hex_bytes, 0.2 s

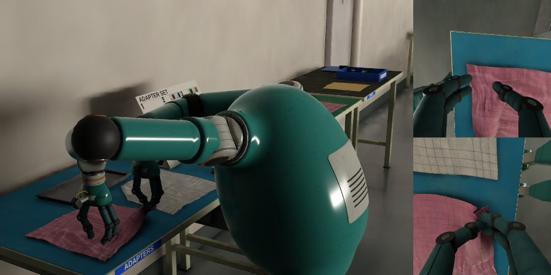R -185 623 1457, 2 100 -1, 87 -2 -49, 0, tips 0 -4 142, 12 4 145, -12 5 145. L -292 621 1258, 1 100 -1, -87 2 50, 35, tips 0 27 146, 12 -25 146, -12 -25 147. Base. Camera 1481, 0 28 96, 100 2 0

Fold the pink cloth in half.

800800800800800800FFF8008008008008008008008008007F17CF84D800800800B84800800800800800800800800800800800800
